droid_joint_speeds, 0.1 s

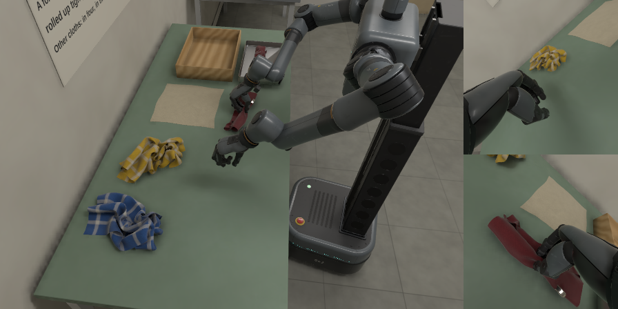R joints 59 33 -83 105 37 -74 84, 496 45 22, -22 -3 -97, 97 13 -23, 2, tips 17 33 123, 24 51 124, 6 53 123, -13 50 121. L joints 40 125 -86 136 18 -21 93, 418 426 127, 1 0 -100, -99 -17 -1, 19, tips 16 -29 124, 25 -65 124, 6 -64 124, -13 -40 66. Torso joints 665. Base. Camera 164 1127 963, 23 -64 -73, -94 -34 1

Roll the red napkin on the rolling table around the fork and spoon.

[0.06, 0.05, 0.07, 0.11, 0.09, -0.08, -0.06, 1.00, 0.000, 0.000, 0.000, 0.000, 0.000, 0.000, 0.000, 0.000, 0.000, 0.000, 0.000, 0.000, 0.00, 0.01, -0.01, 0.00, -0.02, 0.01, 0.01, 0.81, 0.000, 0.000, 0.000, 0.000, 0.000, 0.000, 0.000, 0.000, 0.000, 0.000, 0.000, 0.000, 0.001, 0.000, 0.000, 0.00]
